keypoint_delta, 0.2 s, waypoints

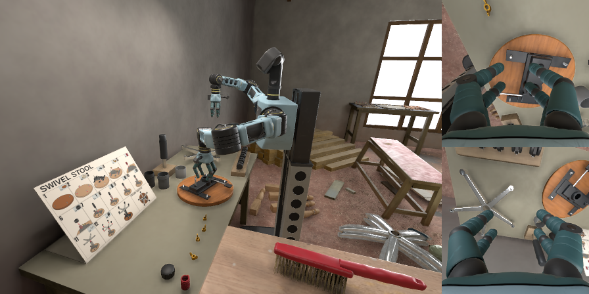R -30 280 1440, 0 100 0, -8 0 -100, 67, tips 19 -42 131, 19 41 131, -19 41 131, -19 -41 131. L -72 512 993, 0 100 0, -88 0 47, 38, tips 18 28 131, 19 -25 130, -19 -25 131, -19 25 130. Base. Camera 670, 1 34 94, 100 -2 0

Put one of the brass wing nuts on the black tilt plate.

R500500500499500492501500508t500505500i500495500m500495500r500505500 L504526428505501494497501507t500497500i500503501m500503501r500497501 B500500500
